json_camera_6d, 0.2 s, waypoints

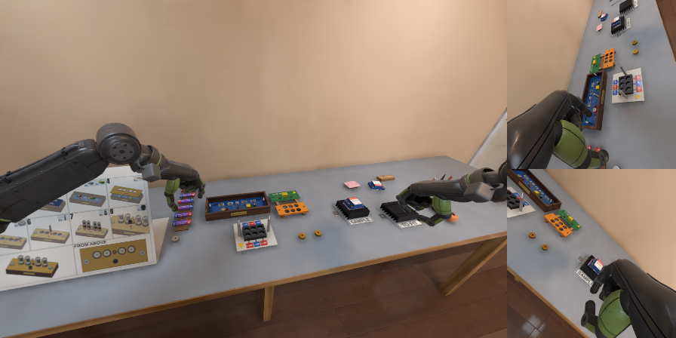R 420 128 481, 0 86 51, -35 -47 81, 4, tips 17 33 106, 18 61 108, 7 44 74, -10 40 66, -22 39 59. L -182 87 510, -4 85 52, -72 34 -61, 40, tips 15 -9 124, 14 -84 125, 7 -43 74, -10 -40 66, -22 -39 60. Base. Camera 1334, 0 -86 -52
{"right": {"position": [0.420, 0.128, 0.481], "rotation": [-0.935, 0.183, -0.304, -0.355, -0.474, 0.806], "gripper": 0.004, "thumb": [0.017, 0.033, 0.106], "index": [0.018, 0.061, 0.108], "middle": [0.007, 0.044, 0.074], "ring": [-0.010, 0.040, 0.066], "little": [-0.022, 0.039, 0.059]}, "left": {"position": [-0.182, 0.087, 0.510], "rotation": [0.692, 0.401, -0.600, -0.721, 0.337, -0.606], "gripper": 0.040, "thumb": [0.015, -0.009, 0.124], "index": [0.014, -0.084, 0.125], "middle": [0.007, -0.043, 0.074], "ring": [-0.010, -0.040, 0.066], "little": [-0.022, -0.039, 0.060]}, "base": [0.000, 0.000, 0.000]}

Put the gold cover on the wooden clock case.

{"right": {"position": [0.420, 0.128, 0.481], "rotation": [-0.935, 0.183, -0.304, -0.355, -0.474, 0.806], "gripper": 0.004, "thumb": [0.017, 0.033, 0.106], "index": [0.018, 0.061, 0.108], "middle": [0.007, 0.044, 0.074], "ring": [-0.010, 0.040, 0.065], "little": [-0.021, 0.040, 0.059]}, "left": {"position": [-0.207, 0.085, 0.484], "rotation": [0.741, 0.349, -0.574, -0.671, 0.345, -0.656], "gripper": 0.039, "thumb": [0.014, -0.009, 0.124], "index": [0.014, -0.084, 0.125], "middle": [0.007, -0.043, 0.074], "ring": [-0.010, -0.040, 0.065], "little": [-0.021, -0.039, 0.060]}, "base": [0.000, 0.000, 0.000]}
